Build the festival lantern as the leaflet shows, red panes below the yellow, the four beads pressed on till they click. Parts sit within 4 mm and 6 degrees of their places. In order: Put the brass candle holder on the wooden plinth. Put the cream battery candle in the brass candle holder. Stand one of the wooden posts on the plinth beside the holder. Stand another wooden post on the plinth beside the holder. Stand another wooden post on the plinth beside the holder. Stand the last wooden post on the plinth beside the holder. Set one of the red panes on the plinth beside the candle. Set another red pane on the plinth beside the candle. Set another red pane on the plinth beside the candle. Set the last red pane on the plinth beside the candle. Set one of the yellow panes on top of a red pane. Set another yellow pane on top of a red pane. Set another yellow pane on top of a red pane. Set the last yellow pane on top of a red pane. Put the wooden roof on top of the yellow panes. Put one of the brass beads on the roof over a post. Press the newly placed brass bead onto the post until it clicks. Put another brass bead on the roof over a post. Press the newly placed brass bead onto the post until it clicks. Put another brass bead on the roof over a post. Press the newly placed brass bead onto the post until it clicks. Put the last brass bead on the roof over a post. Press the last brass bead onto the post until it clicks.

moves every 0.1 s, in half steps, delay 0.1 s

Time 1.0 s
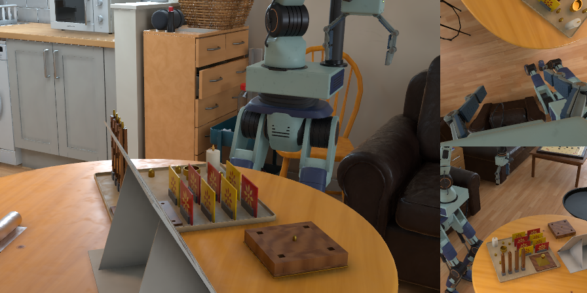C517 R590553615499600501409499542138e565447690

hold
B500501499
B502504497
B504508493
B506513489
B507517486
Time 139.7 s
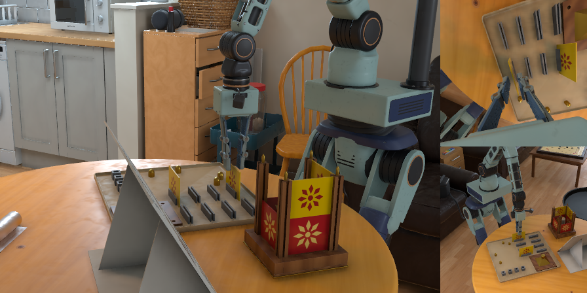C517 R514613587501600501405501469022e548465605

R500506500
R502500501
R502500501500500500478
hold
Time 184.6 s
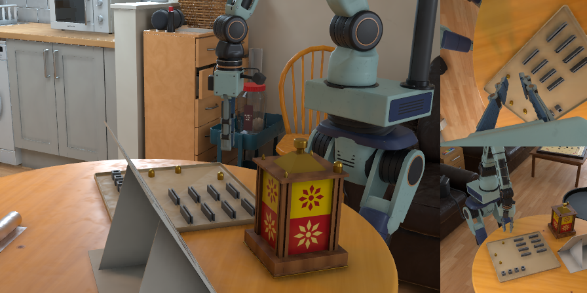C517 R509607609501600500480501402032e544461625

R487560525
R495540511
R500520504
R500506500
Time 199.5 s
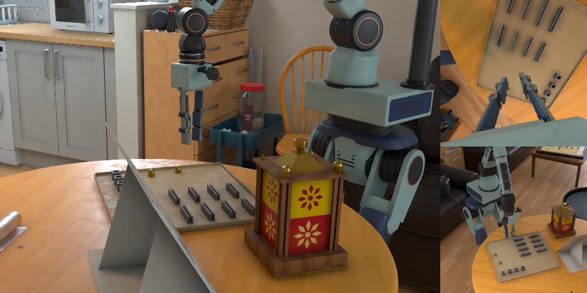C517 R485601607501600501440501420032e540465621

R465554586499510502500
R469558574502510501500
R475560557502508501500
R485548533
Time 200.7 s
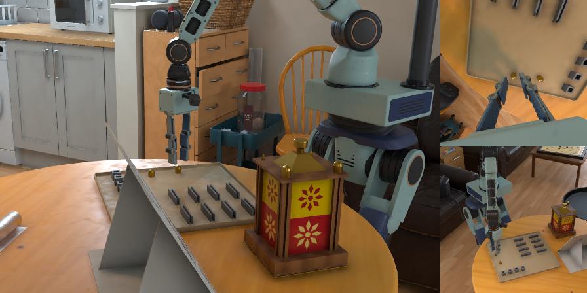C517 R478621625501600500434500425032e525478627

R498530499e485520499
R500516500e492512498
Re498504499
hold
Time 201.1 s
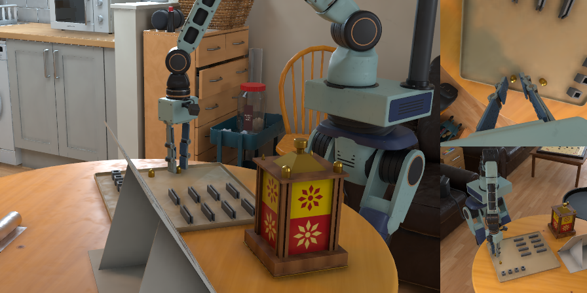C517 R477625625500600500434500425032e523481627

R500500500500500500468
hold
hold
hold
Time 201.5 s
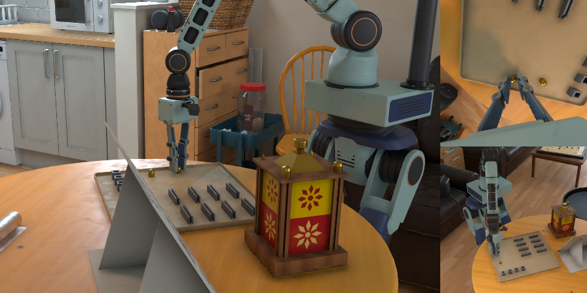C517 R477625625500600500434500425016e523481627

hold
hold
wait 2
R503486499
R505468494
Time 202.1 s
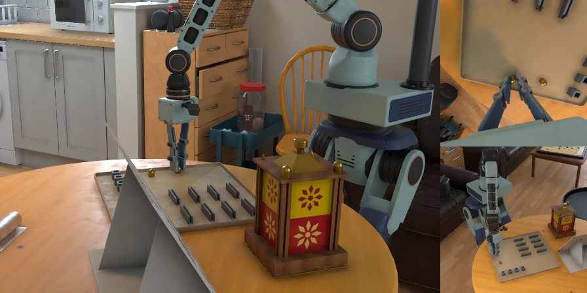C517 R478624624500600500434500425016e523480627

R516450477
R530438459
R543432441
R549436431
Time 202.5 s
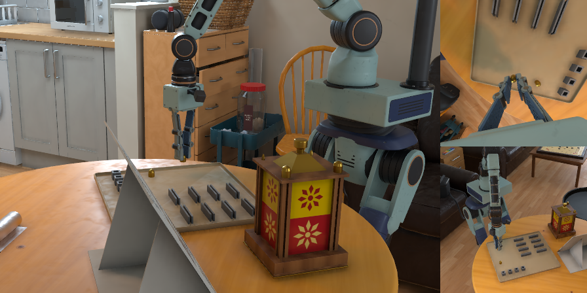C517 R484612616500600500434500425016e533470623

R552442425501500498500
R553446426
R557446424
R558450422
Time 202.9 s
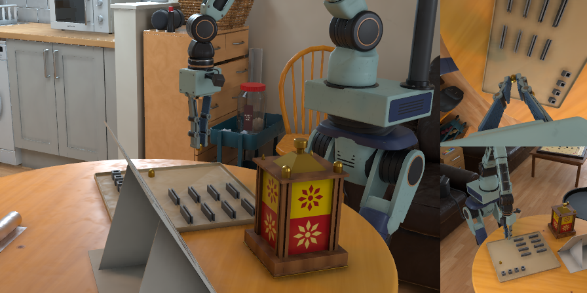C517 R495599600500600500434500425016e547461617

R556454421
R556454421
R556454421
R559456420
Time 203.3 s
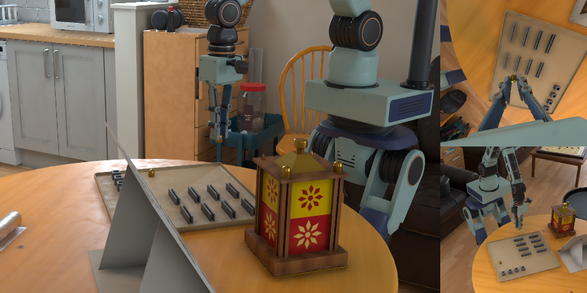C517 R508589583500600501434500425016e559455614

R560458418
R559460415
R559462415
R561462416e535496480
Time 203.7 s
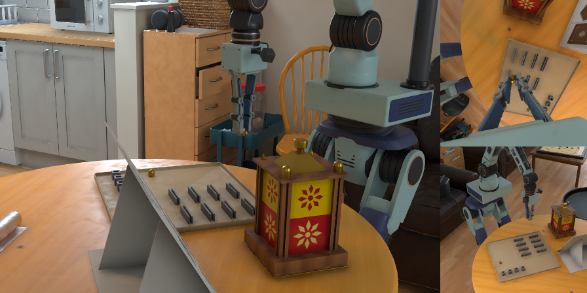C517 R520581566500600501434501425016e568453612

R561464416
R561468416
R561470415
R561472416
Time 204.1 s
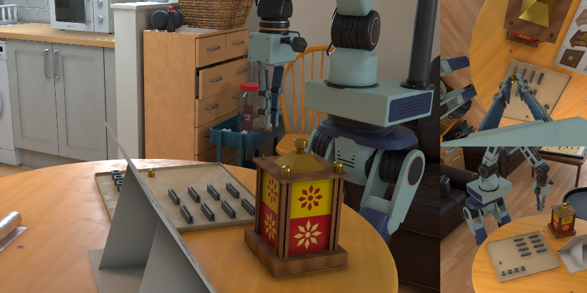C517 R533573547500600501434501425016e574453607

R562478413
R560486414
R552500425
R542514445
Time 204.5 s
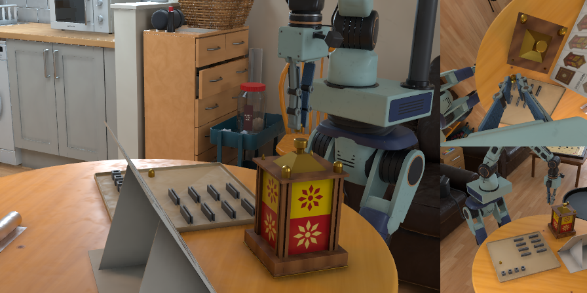C517 R546570530500600501434501425016e576456599

R523524469
R509526487
R502518496
hold
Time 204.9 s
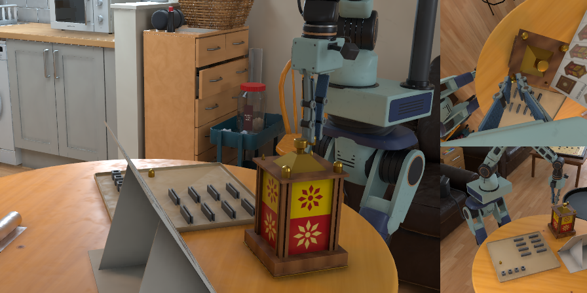C517 R549575525500600501434501425016e576459594

hold
R500500500
hold
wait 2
R500510500
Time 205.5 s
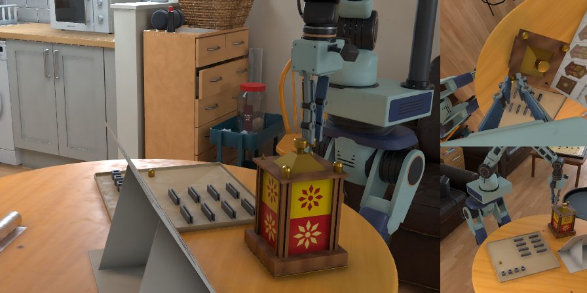C517 R549575525500600501434500425016e576459594

R500522500
R500528500
R500526500
R500514500
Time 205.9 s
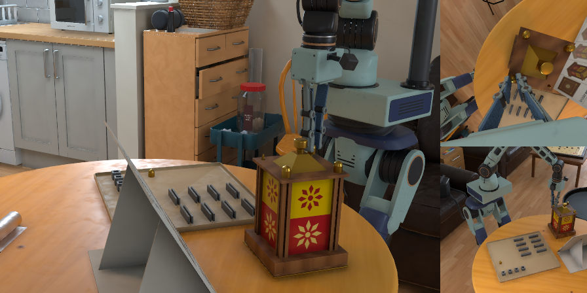C517 R549580525500600501434500425016e575460592

hold
hold
R500508500502500501510
R500508500502500501509
hold
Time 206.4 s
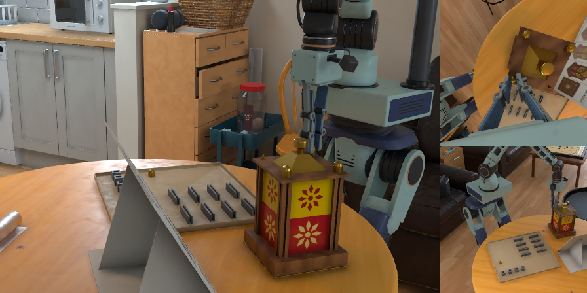C517 R549580525499600501434500425018e575461592

hold
R501494503
R500484500
R500478500
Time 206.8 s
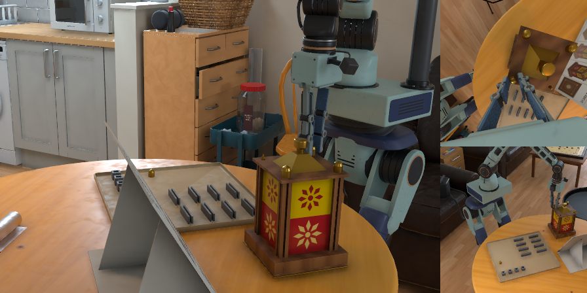C517 R549580526499600501434500425025e575460593

R500478500
R500484500
hold
hold
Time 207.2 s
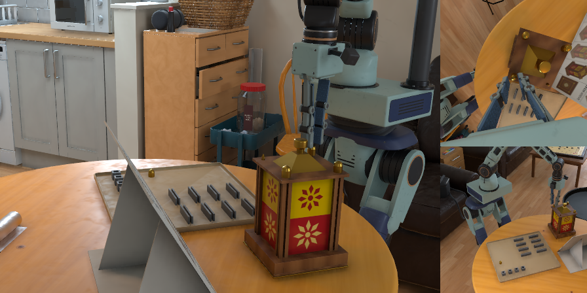C517 R549576525499600501434500425025e576459594

hold
R500498500500500500475
hold
R500508500
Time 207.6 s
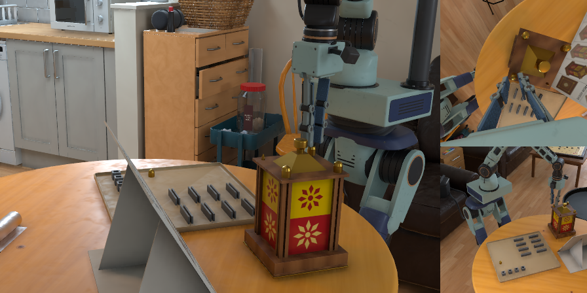C517 R549576525499600501434500425019e576459594

R500520500
R500524500
R502528501
R500528500
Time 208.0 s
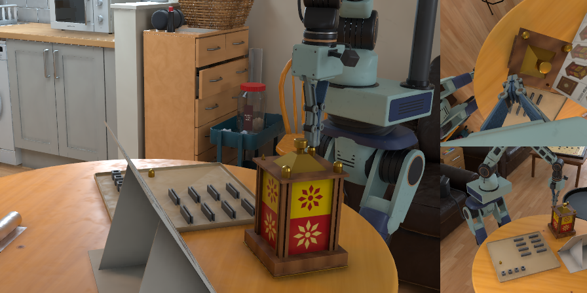C517 R549577525499600500434499425000e575460593

hold
hold
hold
R501518503
R501510503
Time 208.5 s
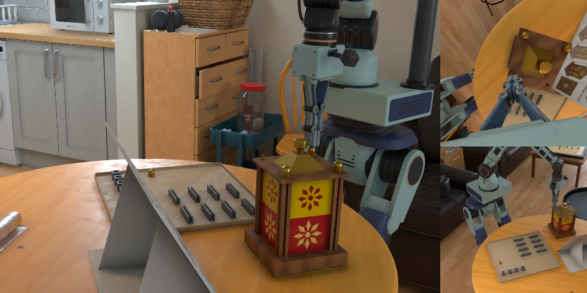C517 R549577525499600500434500425000e575460593

R500502500
R500496500501500498519
R500494500
hold
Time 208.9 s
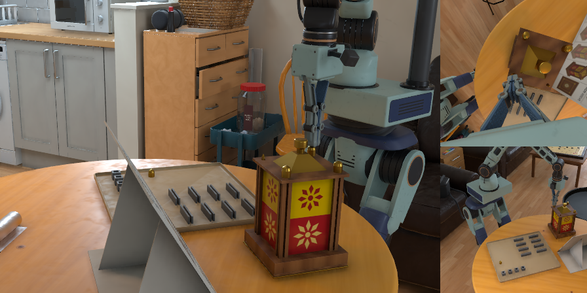C517 R549577525500600501434501425006e575459594

R500498500
hold
hold
R500502500
R500514500
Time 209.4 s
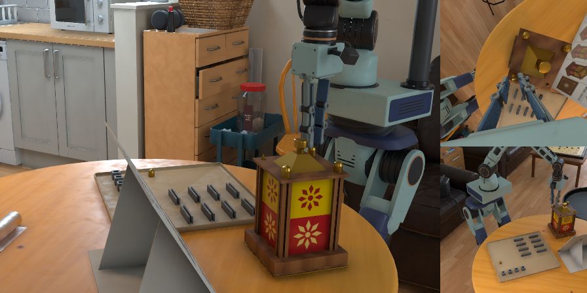C517 R549576525500600501434501425025e575459594

R499526502
R500522500
hold
R500500500
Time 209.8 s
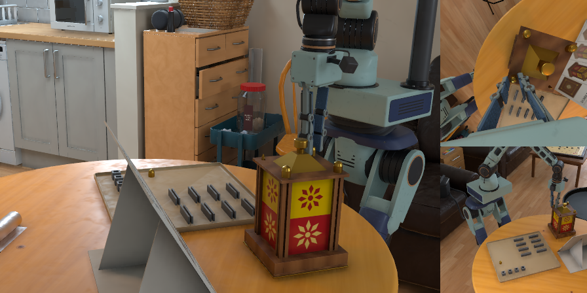C517 R549580525500600501434501425025e575461592

R500500500500500500475
hold
hold
hold
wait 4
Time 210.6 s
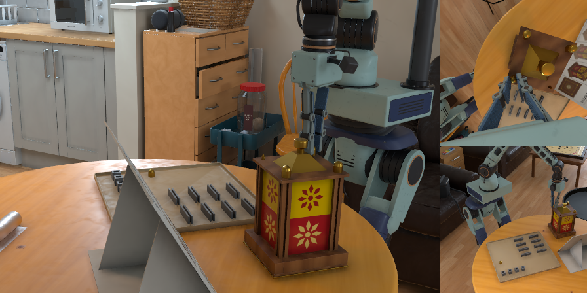C517 R549580525500600501434501425016e575461592

hold
R500494500
R500490500
hold
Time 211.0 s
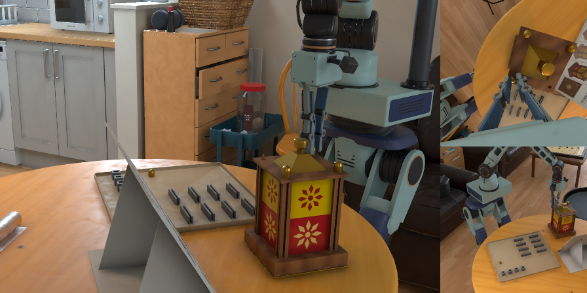C517 R549580525500600501434501425016e575460593

hold
hold
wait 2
R499502502
R499506502500500500512
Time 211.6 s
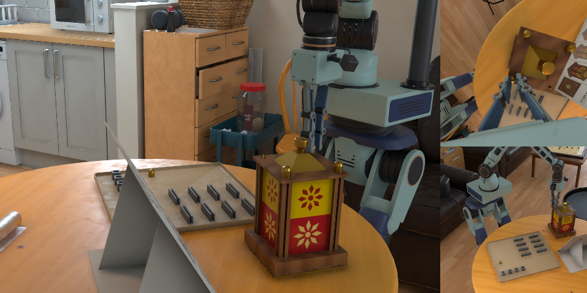C517 R549579525500600501434501425016e575460593

hold
R500502500
hold
hold
hold
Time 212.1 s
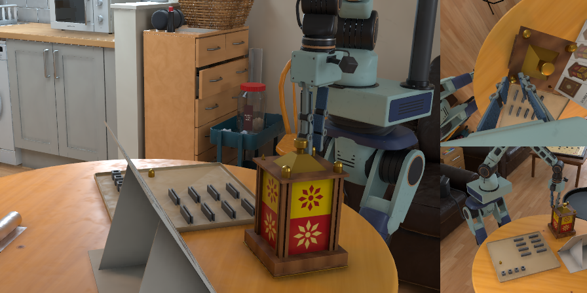C517 R549580525500600501434501425028e575461592

R500482500
R499466502
R494460508
R482466518
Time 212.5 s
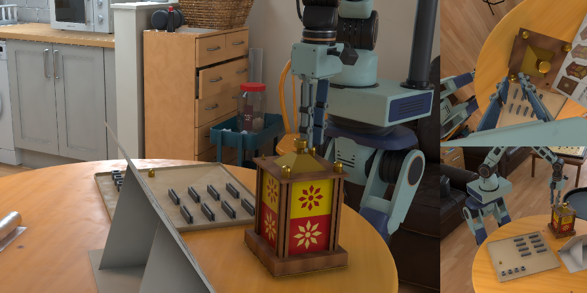C517 R549574526500600501434501425028e575459595

R462478539e502484528
R443490559500500500504
R433500569
R426508575
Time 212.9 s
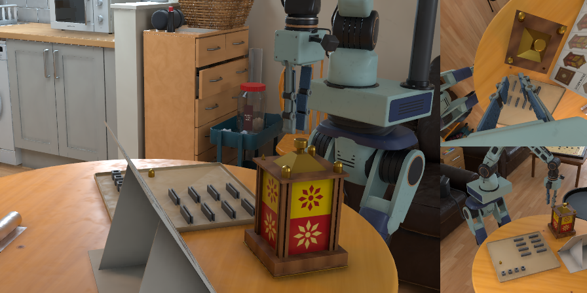C517 R538572537500600501434501425032e574455602

R425516576
R428520575
R429524574
R427526573
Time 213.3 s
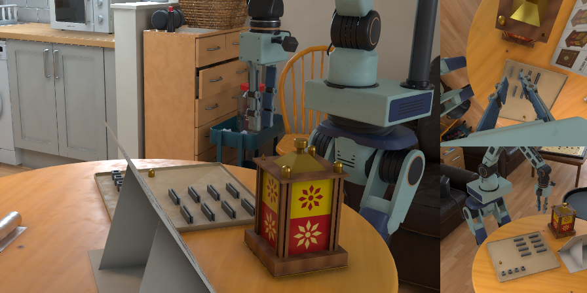C517 R522576553500600501434501425032e568455607

R429528574
R430528572
R430530572
R429532574
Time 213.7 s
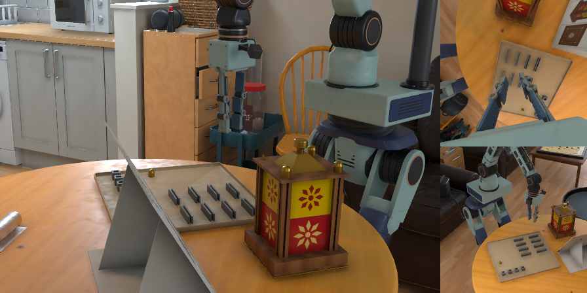C517 R507582569501600501434501425032e560457610

R430534572
R431534570e457518505
R430536572
R431538568
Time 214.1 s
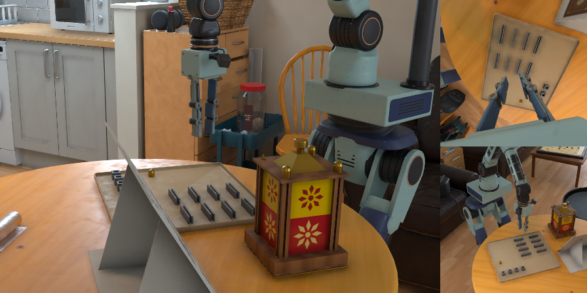C517 R491590585501600500434501425032e550461612

R431540570
R433540569
R434542567
R433546569
